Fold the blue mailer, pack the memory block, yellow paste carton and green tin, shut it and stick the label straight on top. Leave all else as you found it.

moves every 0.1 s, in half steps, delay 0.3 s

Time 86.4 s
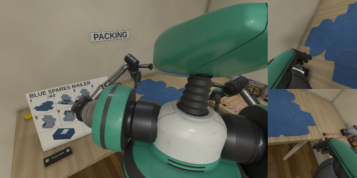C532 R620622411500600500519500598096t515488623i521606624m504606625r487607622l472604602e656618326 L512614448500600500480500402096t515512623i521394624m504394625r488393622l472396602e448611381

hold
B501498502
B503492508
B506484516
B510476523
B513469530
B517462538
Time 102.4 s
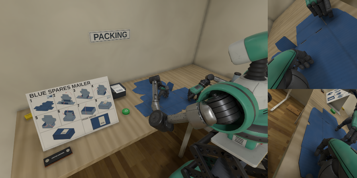C532 R624664477491599496409490459029t516517607i516577607m506544574r490541566l479539560e723630457 L564662479499600501422500437069t515494624i521409625m505412624r488409622l472408608e542632385

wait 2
R492502502
R490502501t499499500
R492502500
hold
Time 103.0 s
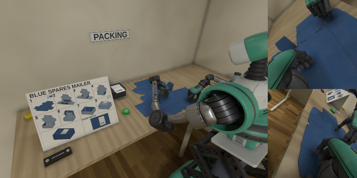C532 R624664478491600497409490459029t516517607i516577607m506544574r490541566l479539560e723631457 L564662479499600501422500437069t515494624i521409625m505412624r488409622l472408608e542632385

hold
R499500504
R505492509
R513484515
R523492520
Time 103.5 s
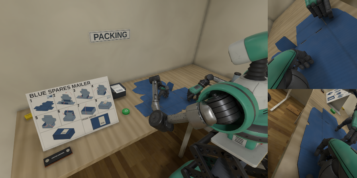C532 R623664477491600497409490459029t515516607i516577607m506544574r490541566l479539560e722631457 L564662479499600501422500437069t515494624i521409625m505412624r488409622l472408608e542632385

R528506523
R515518516t501500500
R497522505
R486516494
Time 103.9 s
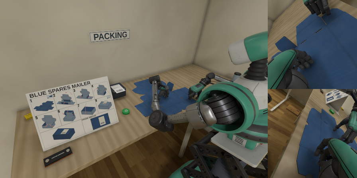C532 R626662479490599497409490459029t515516607i516577607m506544574r490541566l479539560e725629457 L564662479499600501422500437069t515494624i521409625m505412624r488409622l472408608e542632385

R478508490
R476504489
R478504490t500501500
R484504495
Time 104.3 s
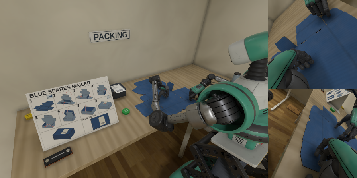C532 R627665480490599496409490459029t516516607i516577607m506544574r490541566l479539560e725629456 L564662479499600501422500437069t515494624i521409625m505412624r488409622l472408608e542632385

hold
hold
R491492499t499503499
R489478497
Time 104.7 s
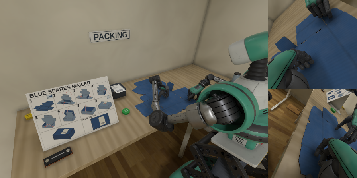C532 R624665478491600497409491459030t516515607i516577607m506544574r490541566l479539560e723630457 L564662479499600501422500437069t515495624i521409625m505413624r488409622l472408608e542632385

R484466495
R479460492t500504498
R471458486t500505497
R460458479
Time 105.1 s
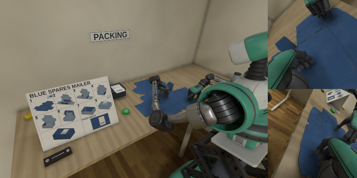C532 R624663478491600497409490459031t516514608i516577607m506544574r490541566l479539560e723630458 L564662479499600501422500437069t515495624i521409625m505413624r488409622l472408608e542632385

R449464472t499506497 Li500500501
R441474466
R436494463496500501500
R437510465
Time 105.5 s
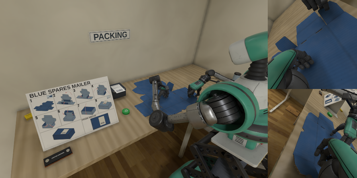C532 R620653476491600497409491459030t516515607i516577607m506544574r490541566l479539560e720629461 L564662479499600501422500437069t515495624i521410625m504413624r488409622l472408608e542632385

R442526470t499498500
R448538474t499496501
R456548478500500500500t500495501
R462552480501500497500t500496501
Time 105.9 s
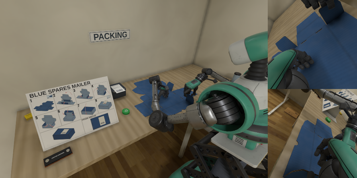C532 R609648467491600497409491459023t516522604i516577607m506544574r490541566l479539560e709633465 L564662479499600501422500437069t515494624i521409625m504411625r488409622l472408608e542632385

R473546487501500496500t500496501
R484530495
R499488504
R515448514t501498500
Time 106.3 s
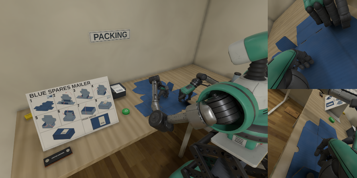C532 R600658462492600497409492459027t515518606i516577607m506544574r490541566l479539560e702638464 L564662479499600501422500437069t515494624i521409626m505412625r488409622l472408608e542632385

R527426527t501499500
R538428536499500498500t501500500e515476521
R546440555t500501500
R552456572500496500500
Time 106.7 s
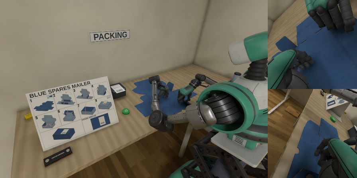C532 R600655462493600498409493459030t515516607i516577607m506544574r490541566l479539560e702638465 L564662479499600501422500437069t515494624i521409626m505412625r488409622l472408608e542632385

R555478590498494501500
R553496599498494501500
R552514601498496501500
R549528598498496501500
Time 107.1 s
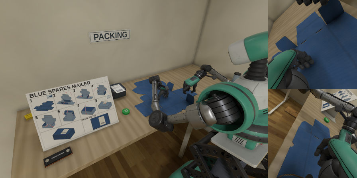C532 R610642472493600498409493458029t516516607i516577607m506544574r490541566l479539560e707632468 L564662479500600501422500437069t515494624i521409626m505412625r488409622l472408608e542632385

R545546593500494500500
R545558591500494500500
R543564585500494500500
R539564578500494500500
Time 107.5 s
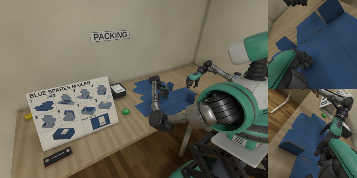C532 R621644493492600496411491455029t516516607i516577607m506544574r490541566l479539560e712627469 L564662479499600501422500437069t515494624i521409626m505412625r488409622l472408608e542632385

R523560556
R509552529
R497542509
R489534499
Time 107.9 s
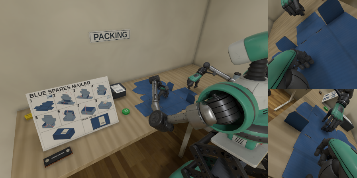C532 R631656510490599495414489451029t516516607i516577607m506544574r490541566l479539560e711627470 L564662479500600501422500437069t515494624i521409626m505412625r488409622l472408608e542632385

R481520493
R479508492
R484506495
hold
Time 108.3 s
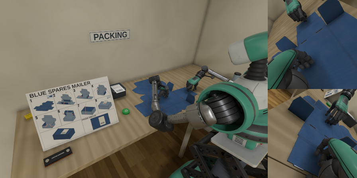C532 R632665513491599495414490450029t516516607i516577607m506544574r490541566l479539560e709629469 L564662479500600501422500437069t515495624i521409626m505412625r488409622l472408608e542632385

hold
R491506497t500502499
R488506495
R488506495
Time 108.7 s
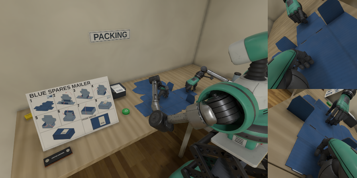C532 R630665512491600496414490451030t516515607i516577607m506544574r490541566l479539560e709630469 L564662479500600501422500437069t515495624i521409626m505412625r488409622l472408608e542632385

hold
Rt501503499
Rt501504499
R489504497
R489492497496498501500
R491480497495498504500t500505498
R491468497493500511500
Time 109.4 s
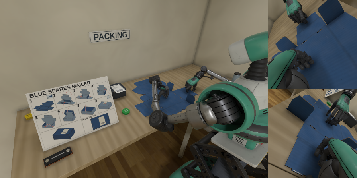C532 R630665512491600496414491451031t516515607i516577607m506544574r490541566l479539560e709630469 L564662479500600501422500437069t515495624i521410626m505413625r488409622l472408608e542632385

R488462495488500521500t500506497
R486462496479500534500
R486466494474500544500t500505497
R487474493473500548500
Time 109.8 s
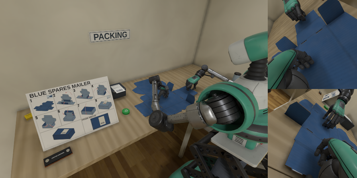C532 R629660512486599493414484451030t516516608i516577607m506544574r490541566l479539560e709629470 L564662479500600501422500437069t515495624i521410626m505413625r488409622l472408608e542632385

R485480492471500549500
R476492489470498547500
R469504482475498541500t500499500
R472514485483500526500t500497501
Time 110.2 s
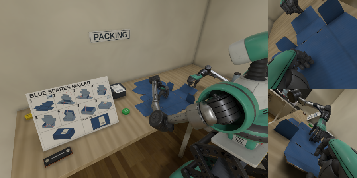C532 R628651511456587477425451456026t516520605i516577607m506544574r490541566l479539560e708633467 L564662479500600501422500437069t515495624i521410626m505413625r488409622l472408608e542632385

R478520490t501494502
Rt501490503 L495540497
Rt502487504
Rt502484504
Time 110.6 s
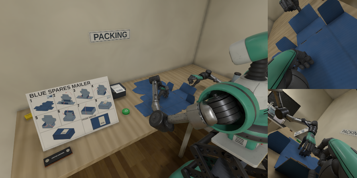C532 R625647508437570466440429465019t515526603i516577607m506544574r490541566l479539560e704638463 L564662479499600501422500437069t515495624i521410626m504412625r488409622l472408608e542632385

Rt502482504
Rt502481504
Rt502489503i500498500
R479532494497498497500t502498501i501495500
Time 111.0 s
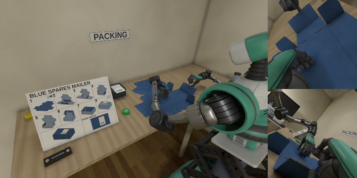C532 R625647508437570466440428465020t515525604i516577607m506544574r490541566l479539560e703638463 L564662479499600501422500437069t514495624i521410626m504412625r488409622l472408608e542632385

R479534494496496495500t502500500
R482532495496496495500t502500501i501495500
R484528496499498496500t501498502i500495500
R487526498499500496500t501497503i500495500
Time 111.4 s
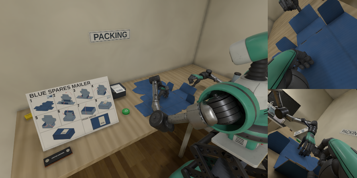C532 R625647509438571467438430464019t515525605i517574607m506544574r490541566l479539560e704638463 L564662479499600501422500437069t514495624i521410626m504412625r488409622l472408608e542632385

R487526498499500496500t501496504i500495500
R489522499501498496500t501496506i500495500
R495510506501500496500t500495502i500495500
R500504506503500495500i501495500
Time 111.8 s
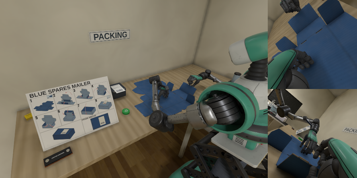C532 R625650509441573467436432463010t516531602i517568608m506544574r490541566l479539560e704638464 L564662479499600501422500437069t514495624i521410626m504412625r488409622l472408608e542632385

R500506506503500495500i501495500
R500506506503500495500i501495500 L494540495
R500508506501500496500i500495500
R500508506501500496500i500495500
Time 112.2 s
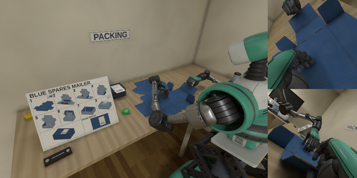C532 R624652508443576468435435462014t517524606i518563608m506544574r490541566l479539560e703638464 L564662479499600501422500437069t515494624i521409626m505411625r488409622l472408608e542632385

R500508506503500495500i500495500
Ri501495500
Ri501495500
R497504505499500498500t500502500i500499499
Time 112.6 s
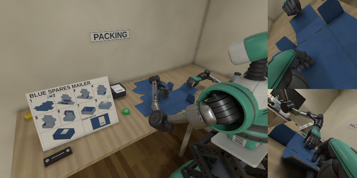C532 R625653509445578469433437461012t517524606i518557608m506544574r490541566l479539560e704637464 L564662479500600501422500437069t515495624i521409626m505411625r488409622l472408608e542632385

Rt500505499i500497498m500500498r500500498l500500498
Rt501508498i501495497m500500497r500500497l500500497
Rm500500497l501500497
Rt501506498i501495498m500500497r500500497l501501497
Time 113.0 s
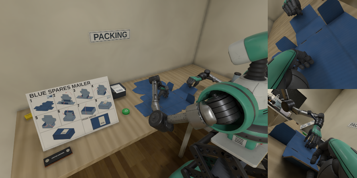C532 R625654509446579470432439460009t517525606i519553608m506544574r490541566l479539560e704637464 L564662479500600501422500437069t515495624i521409626m505411625r488409622l472408608e542632385

Rt501505499i501496499m500500497r500500497
Rt500505499i500495498m500500497l500500498
Rm500500497r500500497l500500498
Rt500504498i499494496m500500497l500500498
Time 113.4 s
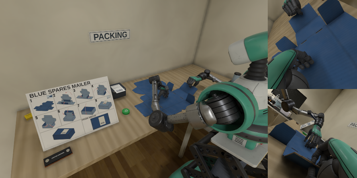C532 R625654510447579470432439460000t518532605i520549606m506544570r490541563l479539556e704637465 L564662479500600501422500437069t515495624i521409626m505411625r488409622l472408608e542632385

Rm500500497r499500497l500501498
Ri498493495m500500497r499501497l500501498
R497502503499500498500m500500497
R486486496509500482500
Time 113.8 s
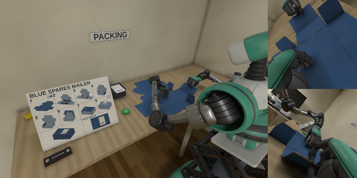C532 R625654509447579470432439460000t518534606i522549607m506544567r491540560l479540553e704637465 L564662479500600501422500437069t515495624i521409626m505411625r488409622l472408608e542632385

R471466488520500462500m500501498r500501499l500501499
R461456481525500452500
R456456478527500452500
R452460475527500452500r500501499
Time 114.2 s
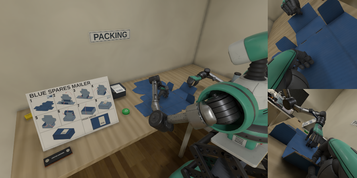C532 R624652508454585474427447457000t518535606i519549607m506544564r490541557l479541552e705636465 L564662479500600501422500437069t515495624i521409626m505412625r488409622l472408608e542632385

R449464472525500452500
R445470471524500457500
R442476468522500462500
R444486467519500465500
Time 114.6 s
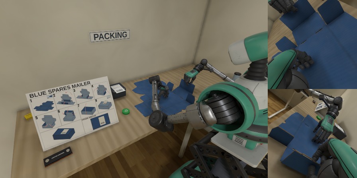C532 R617643503487599493414485450000t518535606i519549607m506545563r490542556l478542551e704628473 L564662479500600501422500437069t515495624i521409626m505412625r488409622l472408608e542632385

R449498472517500466500
R473522487514500471500
R499548503512500477500
R510566512509498481500
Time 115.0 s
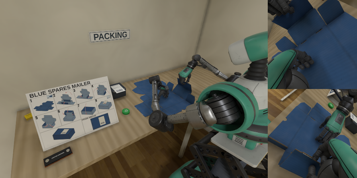C532 R607638497516598510415518451000t517535606i519549608m506545563r490543556l478542551e691622481 L564662479500600501422500437069t515495624i521409626m505412625r488409622l472408608e542632385

R509570510507498483500
R504552505505500488500
hold
Rt501502499i503490492
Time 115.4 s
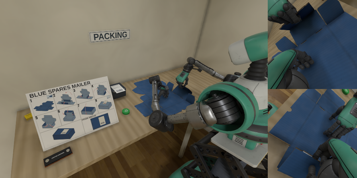C532 R608646497532593519420538454000t517535606i519551609m506545563r490543556l478542551e685621482 L564662479500600501422500437069t515495624i521409626m505412625r488409622l472408608e542632385

hold
R497502503500500500500
hold
hold
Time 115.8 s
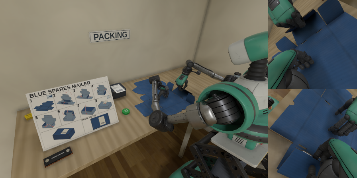C532 R608650498536591522421542456000t517535606i519551609m506545563r490543556l478542551e685622481 L564662479500600501422500437069t515495624i521409626m505412625r488409622l472408608e542632385

hold
Rt500502500
Rt500501500i501495497
Rt500500499i500500501
Rt500499499i500501500
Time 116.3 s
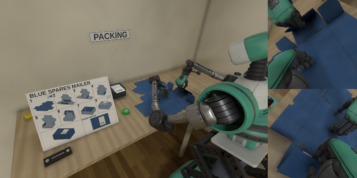C532 R609650498536590523421543456000t517535606i519551609m506545563r490543556l478542551e685622481 L564662479500600501422500437069t515495624i521409626m505412625r488409622l472408608e542632385

Rt500498500i500502500
Rt500497500i499502499
Rt500496501i499503500
Rt500491500i498513499m500498503r500498503l500499501
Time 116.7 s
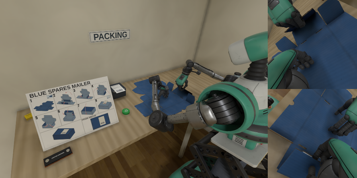C532 R608650498536591522421542456000t517534606i519552610m506545563r490543556l478542551e685622481 L564662479500600501422500437069t515495624i521409626m505412625r488409622l472408608e542632385

Rt500485501i498517499m500497505r500498506l501498505
Rt497478503i498520498m500499509r500498506l500499504
Rt496482504i498514499r500500503l500499503
Rt497488502m500501506r500500502l500500502
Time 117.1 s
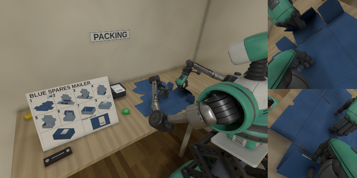C532 R608650498536591522421542456010t517526606i518560609m506544564r490541557l478541552e685622481 L564662479500600501422500437069t515495624i521409626m505412625r488409622l472408608e542632385

Rt498495501r500500502
Rt499499502i500501500m500500502
Rt499501502r500500502l500500502
R495506504496500501500t501502502r500500502
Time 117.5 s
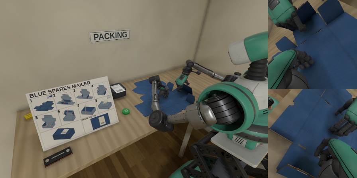C532 R608650498536591522421542456040t513505610i516577608m506543573r490540562l478540556e685622481 L564662479500600501422500437069t515495624i521409626m505412625r488409622l472408608e542632385

R492508502495498504500t502503502r500500502
R489510499494498508500t502504501l501500501
R489508497493500511500t502505501
R486508496491500511500t501505500
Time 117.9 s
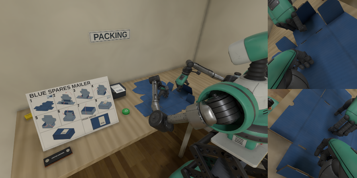C532 R608650498535591521420541455040t513506612i516577608m506543574r490540565l478540558e685622481 L564662479500600501422500437069t515495624i521409626m505412625r488409622l472408608e542632385

R486506496491500513500l500499501
R486508496493500513500t501504499
R486508496493500513500t501504499
R486508494493500511500t501504499
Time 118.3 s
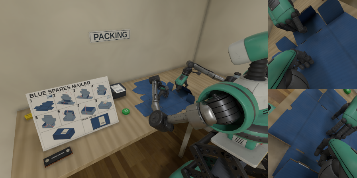C532 R606652496528595516418532452036t514509613i516577608m506543574r490540566l479540559e686624480 L564662479500600501422500437069t515495624i521409626m505412625r488409622l472408608e542632385

R486508496491500511500t501504500
R487508498492500515500
R489510499490500516500t500504500
R492510500489500518500t499503500
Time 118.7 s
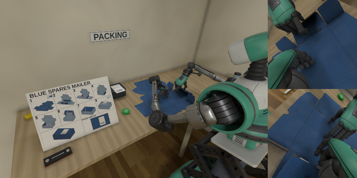C532 R603652494519597512416522451035t515511612i516577608m506543574r490540566l478539559e687626479 L564662479500600501422500437069t515495624i521409626m505412625r488409622l472408608e542632385

R494512502489500518500
R495512504491500518500t498502500
R495510504490500516500
R500492506493500511500t498502500
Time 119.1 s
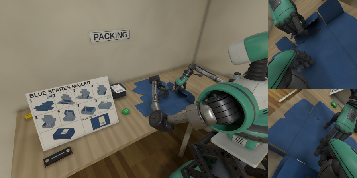C532 R601654493506600504414508450032t514513612i516577608m506543574r490540566l478539559e690628476 L564662479500600501422500437069t515495624i521409626m505412625r488409622l472408608e542632385

R507464510
R518438517t498500499 L495528497
R528422523 L497508497496500501500
R537412531 L491482499498500501500
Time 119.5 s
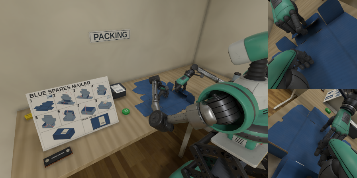C532 R601652493497600499414497450031t513514612i516577608m506543574r490540566l478539559e693630474 L564662479500600501422500437069t515495624i521409626m505412625r488409622l472408608e542632385

R544406533t502498500 L481456500
R539426524t504498500 L454442500503500501500t500502500
R519466509t504500498 L421450495
Rt503502497 L425470496t500501500
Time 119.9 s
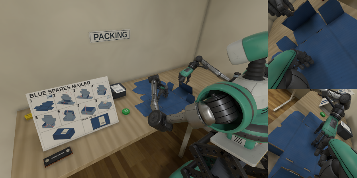C532 R608635498497600499414497450031t511514611i516577608m506543574r490540566l478539559e695625478 L562659479500600500422500437071t515496625i521410626m505410625r488409622l472408608e541632385

Rt502504496 L464488499
Rt501503497
hold
R502500499 L502502499
